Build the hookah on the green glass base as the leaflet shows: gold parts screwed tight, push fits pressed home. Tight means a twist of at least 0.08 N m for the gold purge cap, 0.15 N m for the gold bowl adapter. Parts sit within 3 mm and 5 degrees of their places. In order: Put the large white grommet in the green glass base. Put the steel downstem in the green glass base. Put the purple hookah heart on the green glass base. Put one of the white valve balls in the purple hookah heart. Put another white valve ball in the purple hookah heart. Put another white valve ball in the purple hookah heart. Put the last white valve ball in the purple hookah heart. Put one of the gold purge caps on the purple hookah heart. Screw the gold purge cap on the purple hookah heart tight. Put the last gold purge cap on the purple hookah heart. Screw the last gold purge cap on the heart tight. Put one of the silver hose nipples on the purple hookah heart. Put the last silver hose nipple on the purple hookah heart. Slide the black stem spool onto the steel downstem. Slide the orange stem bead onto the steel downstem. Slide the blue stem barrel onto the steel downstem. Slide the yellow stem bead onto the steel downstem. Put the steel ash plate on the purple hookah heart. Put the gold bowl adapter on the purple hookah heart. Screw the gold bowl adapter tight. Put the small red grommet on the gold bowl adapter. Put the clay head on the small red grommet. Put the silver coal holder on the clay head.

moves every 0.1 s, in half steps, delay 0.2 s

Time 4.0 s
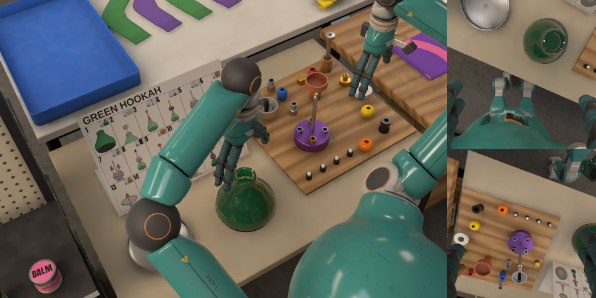C549 R576719493500600500439501420126t500425646i512574647m488574647e634697461 L498721431500600499561501579126t500575645i512426647m488426647e461690374

hold
R502494499 L500494500e498502505
R502482499e502480495 L502480499e496500514
R502466499e502462492 L502466499e495492516
R502452499501500502500e500452491 L502452499501500502500e502480515
R502446499e497450490 L500448500e505474513
R500452500e496452493 L500452500e506470506
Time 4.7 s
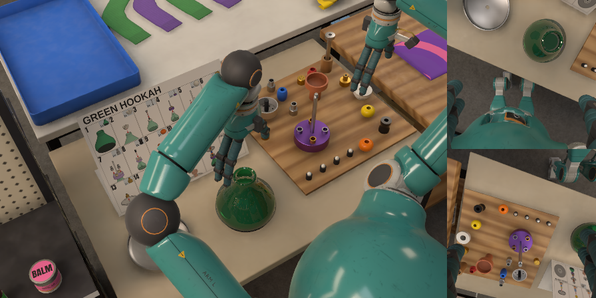C549 R577712493500600501439500420126t500425646i512574647m488574647e634690460 L499713431499600500561501579126t500575645i512426647m488426647e461688377

R498458501e499454494 L500458500e506464499
R498462501e500456496 L500462500e504462495
R500460500e499454494 L498460501e504460495
R498466501e500454496 L498466501e503462496
R497480502499500498500e503462498 L498480501499500498500e497472495
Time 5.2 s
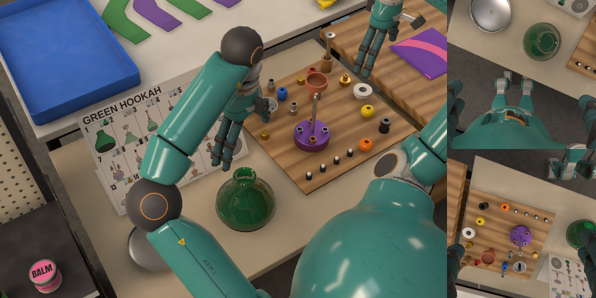C549 R577700493500600501439500420126t500425646i512574647m488574647e634677458 L499701431499600500561501579126t500575645i512426647m488426647e463679377

L498496501
hold
hold
hold
L500498500
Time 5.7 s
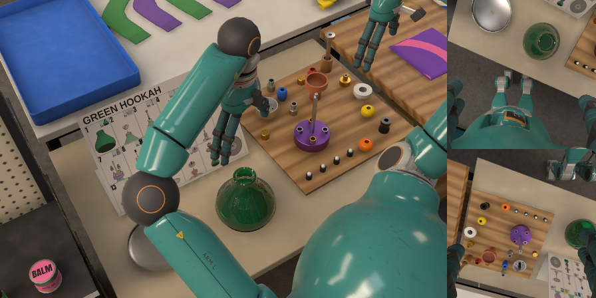C549 R576697493501600500439500420126t500425646i512574647m488574647e634672458 L498699431500600499561501579126t500575645i512426647m488426647e462675377

B500499499
B501495496
B501489492
B502483488
B502478484
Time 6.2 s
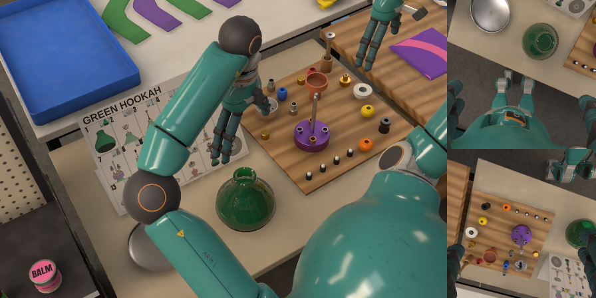C549 R580697495501600500438501421126t500425646i512574647m488574647e636672459 L501699435500600500562500578126t500575645i512426647m488426647e463675380

B503473481
B503469478
B503466476
B503465475
B503465474
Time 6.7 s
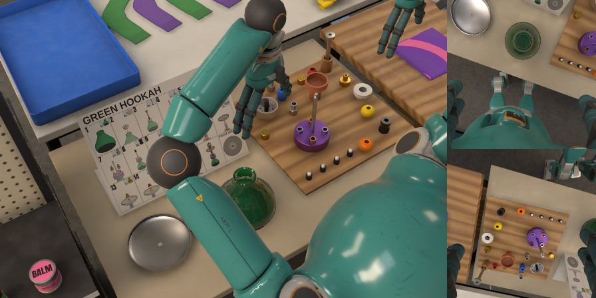C549 R599697507501600500432500427126t500425646i512574647m488574647e651672466 L516699454500600499568501573126t500575645i512426647m488426647e473675400

B503466474
B503467476
B503469478
B503472480
B503477483
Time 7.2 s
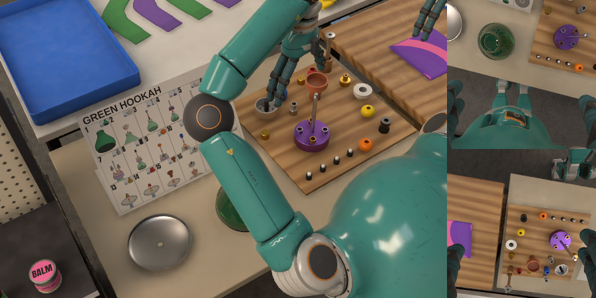C549 R622697519500600500426500433126t500425646i512574647m488574647e670672473 L534699473499600499575501567126t500575645i512426647m488426647e487675424

B502482487
B501488491
B500494495
hold
hold
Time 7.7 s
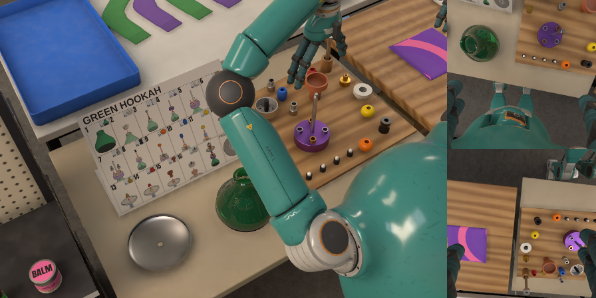C549 R632697523500600500423500436126t500425646i512574647m488574647e680672476 L542699480499600499577501564126t500575645i512426647m488426647e494675435

hold
hold
hold
hold
hold
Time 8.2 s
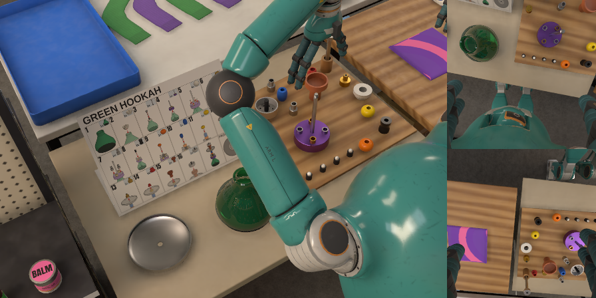C549 R631697522501600500423500436126t500425646i512574647m488574647e679672476 L542699480499600500577501564126t500575645i512426647m488426647e494675435

hold
R503504505
R506510515499502503500e507512512
R508520527498506508500e515524526
R511530540497508511500e519536538
R510542551495508512500e518546549
R505554562494508510500e515554560
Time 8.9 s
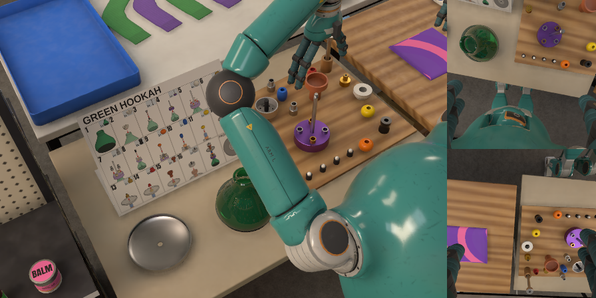C549 R633702529494600498421494439126t500425646i512574647m488574647e682677481 L542699480500600500577501564126t500575645i512426647m488426647e494675435

R492566568493506508500e508560571
R478574572492504507500e496562580
R462576572494504506500e485564584
R446576567495502503500e472560585
R430572560496498497500e454552585
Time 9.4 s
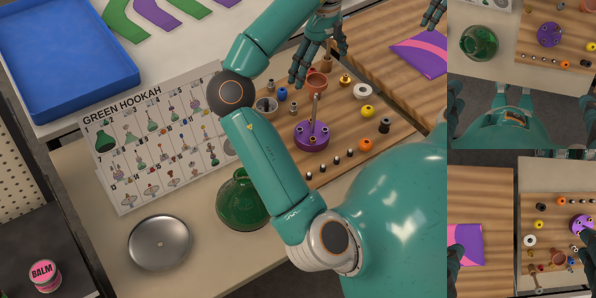C549 R628721548486599492419484444126t500425646i512574647m488574647e683693500 L542699480499600500577501564126t500575645i512426647m488426647e494675435

R419564552501496493500
R412556544504494491500
R412544535507494492500e434520558
R418532525509494491500e437506544
R426520519511492491500e442500535
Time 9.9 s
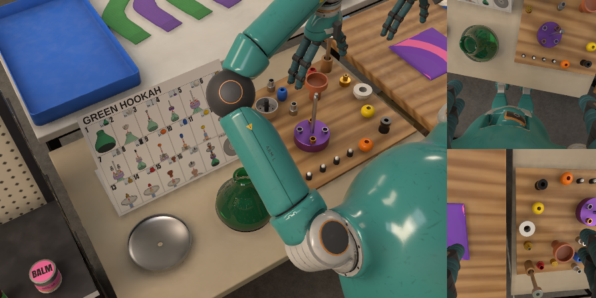C549 R608736560493599492420489441126t500425646i512574647m488574647e668704521 L542699480499600500577501564126t500575645i512426647m488426647e494675435

R437516514511494491500e449502528
R455510509508496493500e462500519
R471504505505496497500e476498511
R488502502e490496503
R498500501502500499500
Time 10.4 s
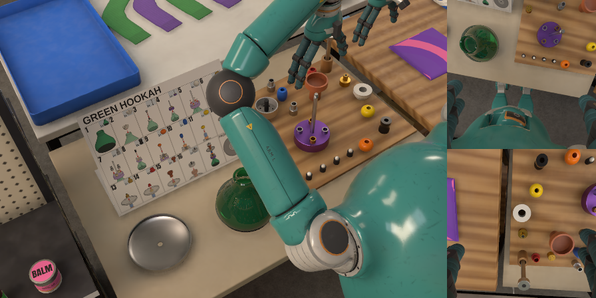C549 R593740563500600499423499436126t500425646i512574647m488574647e655703528 L542699480499600500577501564126t500575645i512426647m488426647e494675435

hold
hold
R500506500t500501500i500499500m500499500 L496502497
R500528500t500509500i500491500m500491500 L480510488500492500500e479492475
R500554500t500512500i500488500m500488500 L457518476500484500500e457492455
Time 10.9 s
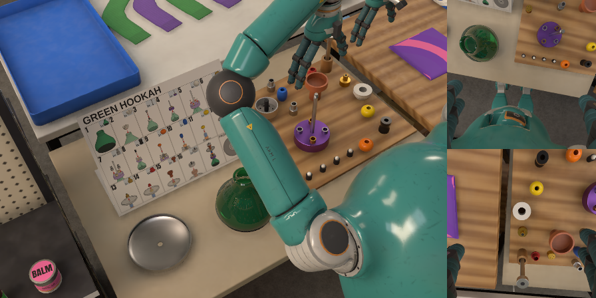C549 R593740564500600500423500436126t500425646i512573647m488573647e655703528 L541699480499600500577501564126t500575645i512426647m488426647e494675434

R500580500t500511500i500489500m500489500 L433526462500476500500e437506444
R500598500501500502500t500508499i500490499m500490499 L415534451500470500500
R498606501t500506500i500489500m500489500 L409538448500468500500
R498608501t500506500i500489500m500489500 L409538448500468500500e433518413
R497604499t500506500i500488500m500488500 L410538449500468500500e447510406
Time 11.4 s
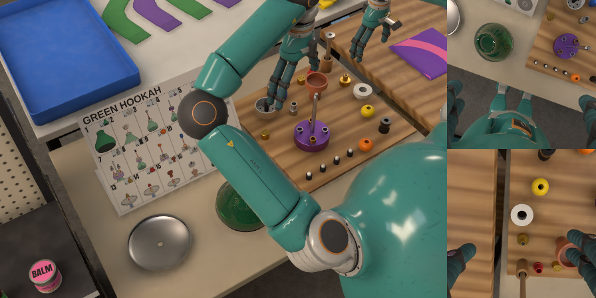C549 R592765564500600500423500436096t500441646i512554647m488554647e658707528 L520708468499600500558500582126t500575645i512426647m488426647e477678419

R499600498t500507500i500496500m500496500 L408538446500468500500e453518407
R499578498t500508500i500496500m500496500 L408538446498468501500e456530412
R500552500t500509500i500497500m500497500 L409536448498468501500e462532416
R499526503t500501500i500496500m500496500 L409536448500468500500
R500508500t500510500i500488499m500488499 L407536449500468500500
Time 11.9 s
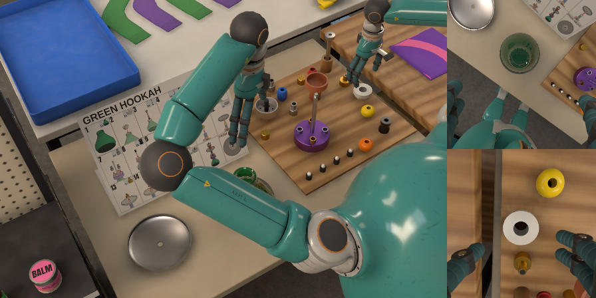C549 R592785563500600500423500436078t500451646i512546647m488546647e658713529 L498717455500600500534501594126t500575645i512426647m488426647e463684394

Rt500502500i500499500m500499500 L410538449498468501500
R500500500t500509499i500495499m500495499 L409538448498468501500
Rt500498499i500505500m500505500 L409538448500468500500
Rt500498500 L407538449500468500500
L407536449500468500500
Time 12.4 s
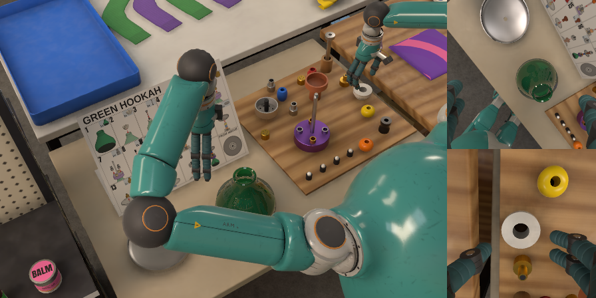C549 R592786563499600500423500436066t500458645i512541646m488541646e658713529 L470729439500600500501500600126t500575645i512426647m488426647e459694372

L409536448499468503500
L413536450499470503500
L417534454500472500500
L435526465500478500500
L457518476500486500500
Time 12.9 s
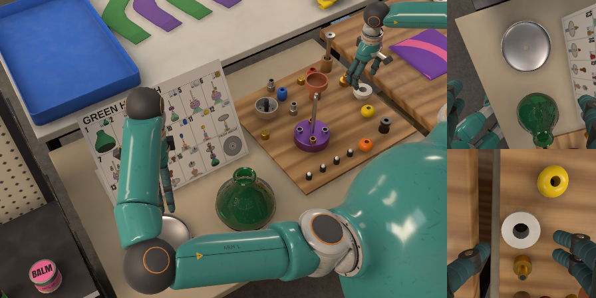C549 R592786563499600500423500436072t500455646i512543646m488543646e658713529 L449738427501600499475501597126t500575645i512426647m488426647e460700357

L480508488499492503500
hold
L500500500
hold
R500502500
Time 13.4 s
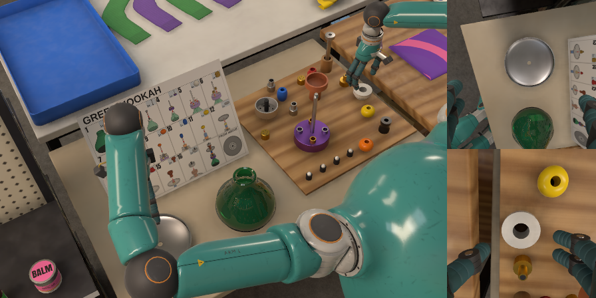C549 R592786563499600500423500436072t500455646i512543646m488543646e658713529 L443740424500600499468501595126t500575645i512426647m488426647e461701355

R502510499
R503520496
R504526495
R504528495
R503528498
R500526500
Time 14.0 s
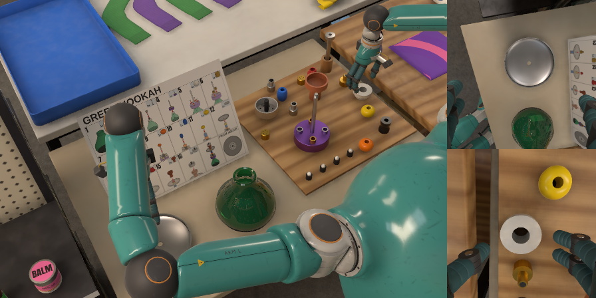C549 R593792563500600500423500436072t500455646i512543646m488543646e658714529 L443740424500600499468501595126t500575645i512426647m488426647e461701354

R500526500
R500522500
R500512500
hold
hold
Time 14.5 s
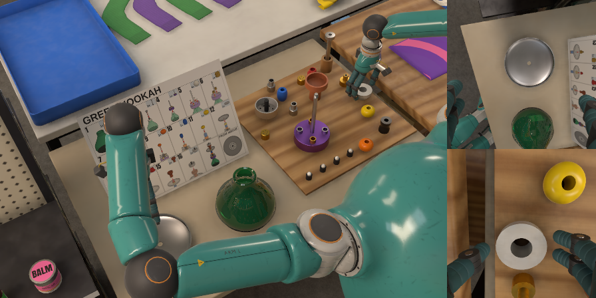C549 R593798563499600500423500436072t500455646i512543646m488543646e657716530 L443740424500600499468501595126t500575645i512426647m488426647e461701354

Rt500504500i500496500m500496500
Rt500505500i500495500m500495500
Rt500505500i500495500m500495500
Rt500505500i500495500m500495500
Rt500505500i500495500m500495500
Rt500505500i500495500m500495500
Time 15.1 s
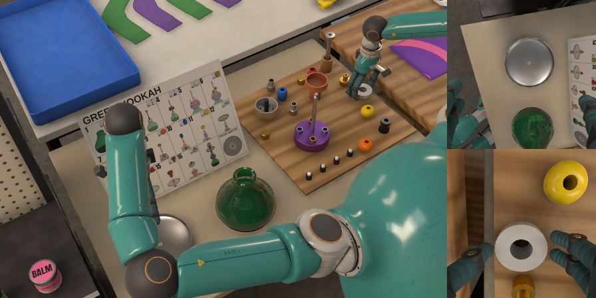C549 R593798562499600500423500436061t500460646i512538646m488538646e657716530 L443740424500600499468501595126t500575645i512426647m488426647e461701354

Rt500505500i500495500m500495500
Rt500505500i500495500m500495500
Rt500501499i500499500m500499500
Rt500505499i500497500m500497500
Rt500509498i500494499m500494499
Rt500512498i500492499m500492499
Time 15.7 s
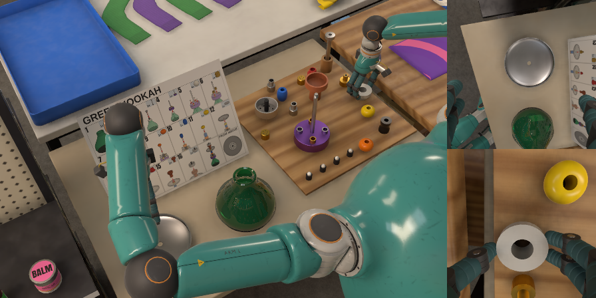C549 R593798562499600500423500436052t500465646i512534647m488534647e657716530 L443740424500600499468501595126t500575645i512426647m488426647e461701354

R500496500
R500474500t500512497i500490498m500490498
R499446498t500511498
R493420492500498500500
R486404483500496500500
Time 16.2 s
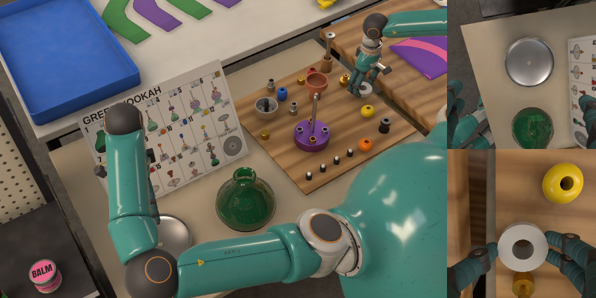C549 R593790562499600500423500436048t500467645i512532646m488532646e658715529 L443740424500600499468501595126t500575645i512426647m488426647e461701354

R474400473500492500500
R466406464500490500500
R459412454499486498500
R453420448499484498500e468478509
R446428443500482500500
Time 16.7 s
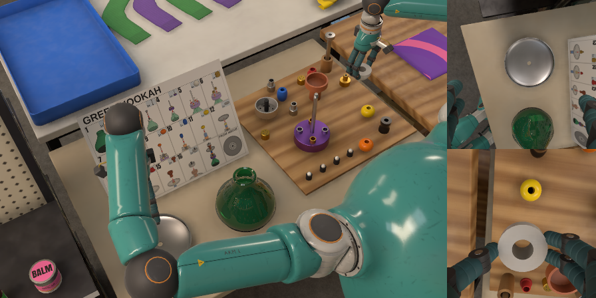C549 R585766554500600501429500430048t500467645i512532646m488532646e657709529 L443740424500600499468501595126t500575645i512426647m488426647e461701355

R442434436500480500500
R440444433499478498500
R435450429500478500500
R432460428498478501500
R430466424498476501500
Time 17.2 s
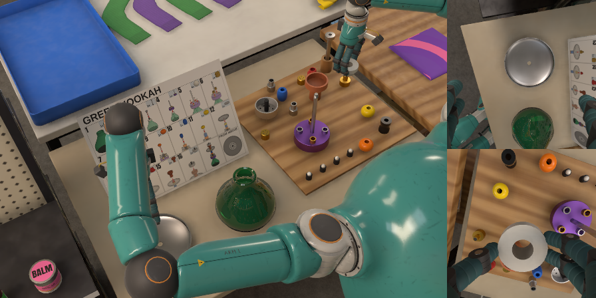C549 R567748535499600501445501417048t500467645i512532646m488532646e643705533 L443740424500600499468501595126t500575645i512426647m488426647e461701355

R432474423500476500500e419486506
R429480423500476500500e416482501
R428488421500476500500e411486497
R428494421500476500500e409492493
R428500421498476501500e408494487
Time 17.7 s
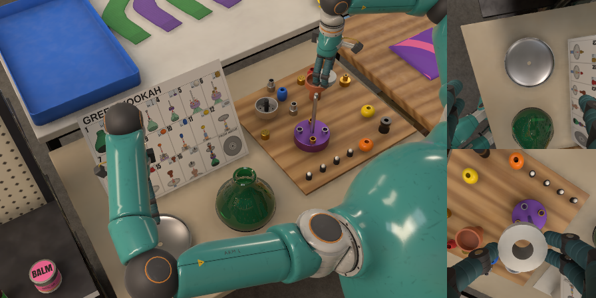C549 R548743514500600501465501406048t500467645i512532646m488532646e621701534 L443740424500600499468501595126t500575645i512426647m488426647e461701355

R428504421498476501500e412494482
R427510419500476500500
R428512421500478500500
R430518420500478500500 L500500500
R431522422499478503500
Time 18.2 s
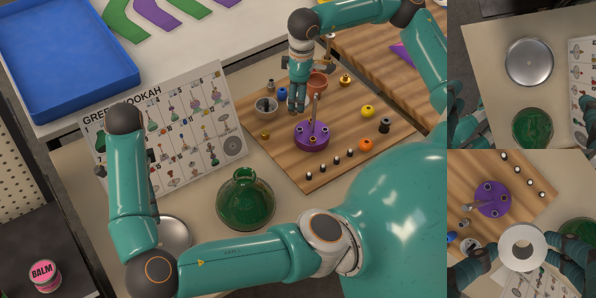C549 R528745492500600500487500401048t500467645i512532646m488532646e595700529 L443740424500600499468501595126t500575645i512426647m488426647e461701355

R431524422499478503500
R432528423500480500500
R431532422500480500500
R433532425501482502500
R439532431501484502500
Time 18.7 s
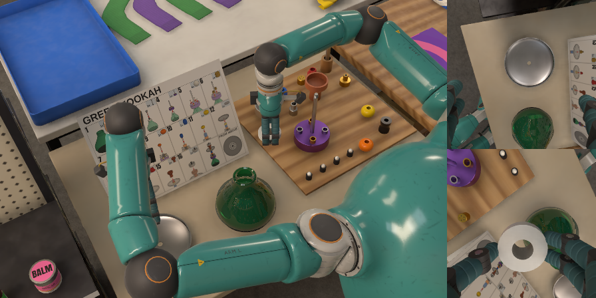C549 R509752471500600500507500400048t500467645i512532646m488532646e572703516 L443740424500600499468501595126t500575645i512426647m488426647e461701355

R444530437498486501500
R459522454498490501500
R475514472501494502500
R489506488501496502500
R498502497
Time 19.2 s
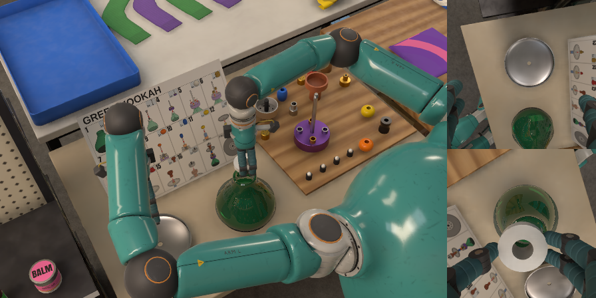C549 R498759458500600500516500401048t500467645i512532646m488532646e558706502 L443740424500600499468501595126t500575645i512426647m488426647e461701355

hold
hold
R503506498497500502500
R505514497
R504520500497500499500
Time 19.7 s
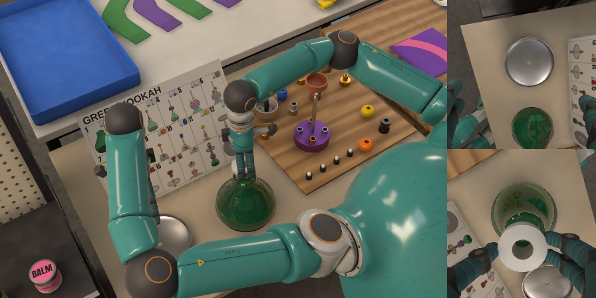C549 R498759458499600499517500401048t500467645i512532646m488532646e559707503 L443740424500600499468501595126t500575645i512426647m488426647e461701355

R502524499
R502524499
R500522500
hold
R500504500
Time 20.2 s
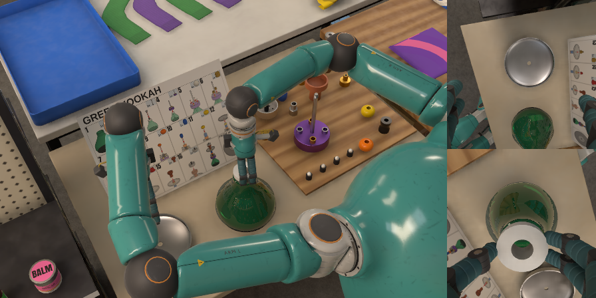C549 R499765458500600498517498401050t500466646i512532646m488532646e559711504 L443740424500600499468501595126t500575645i512426647m488426647e461701355

hold
hold
R500506500t500516496i500489498m500489498
R500512500t500525493i500481496m500481496
R500516500t500532489i500476494m500476494
R500520500
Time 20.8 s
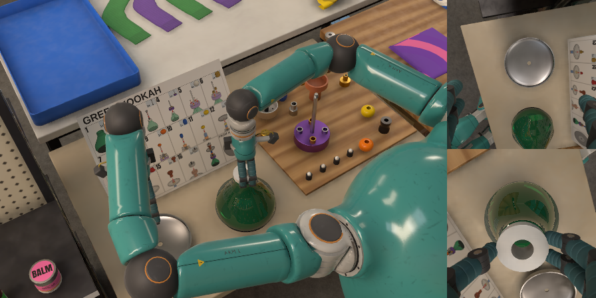C549 R499766458499600498517498401050t500466645i512533646m488533646e559711504 L443740424500600499468501595126t500575645i512426647m488426647e461701355

R500524500i500475493m500475493
R500528500t500531489i500476494m500476494
hold
R501526502
hold
hold
